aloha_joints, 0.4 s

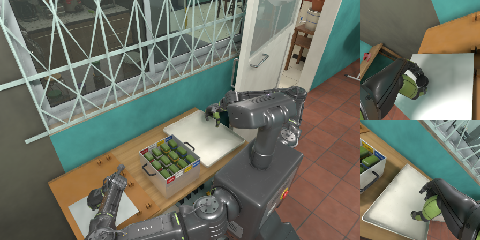R joints 107 76 -106 125 63 -69 61, 447 -318 213, -2 0 -100, 99 -12 -2, 38, tips 15 10 125, 15 83 125, 6 44 74, -10 40 66, -21 39 60. L joints 80 61 -97 104 42 -73 92, 519 353 90, 0 1 -100, -80 -59 -1, 30, tips 15 -24 124, 23 -69 125, 6 -68 125, -10 -41 57, -22 -41 51. Torso joints 337. Base. Camera -184 574 1089, 55 -56 -62, -72 -70 -1
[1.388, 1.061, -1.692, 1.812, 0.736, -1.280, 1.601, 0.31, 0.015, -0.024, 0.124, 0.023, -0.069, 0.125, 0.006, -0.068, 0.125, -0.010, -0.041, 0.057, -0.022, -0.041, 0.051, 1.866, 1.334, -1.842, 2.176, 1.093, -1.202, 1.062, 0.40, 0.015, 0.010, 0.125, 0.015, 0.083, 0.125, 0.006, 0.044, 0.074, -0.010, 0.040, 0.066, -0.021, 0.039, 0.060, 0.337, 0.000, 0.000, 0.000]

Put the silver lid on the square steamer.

[1.559, 1.046, -1.625, 1.917, 0.892, -1.443, 1.494, 0.16, 0.016, -0.040, 0.120, 0.022, -0.060, 0.124, 0.006, -0.061, 0.123, -0.011, -0.042, 0.057, -0.021, -0.041, 0.052, 1.868, 1.334, -1.842, 2.176, 1.095, -1.203, 1.061, 0.40, 0.015, 0.009, 0.125, 0.015, 0.083, 0.125, 0.006, 0.044, 0.073, -0.010, 0.040, 0.066, -0.021, 0.039, 0.060, 0.337, 0.000, 0.000, 0.000]
